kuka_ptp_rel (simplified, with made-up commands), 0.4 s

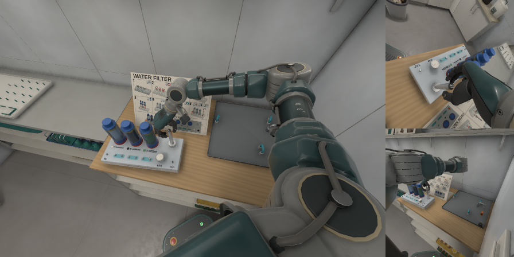R joints 76 49 -96 100 93 -53 -37, 489 -107 169, -1 -18 -98, 12 98 -18, 27, tips 15 26 124, 23 68 125, 6 68 125, -10 40 66, -22 40 59. Torso joints 829. Base. Head -27 56. Camera 117 -36 738, 50 -25 -83, -45 -89 0

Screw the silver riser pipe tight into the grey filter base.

PTP_REL {A1 1.20, A2 -8.05, A3 0.35, A4 -10.19, A5 11.00, A6 -19.81, A7 -46.18}
GRIP(27.5)
SET_little({little_x 0.1, little_y -0.9, little_z 0.5})
SET_torso({t1 -1.8})
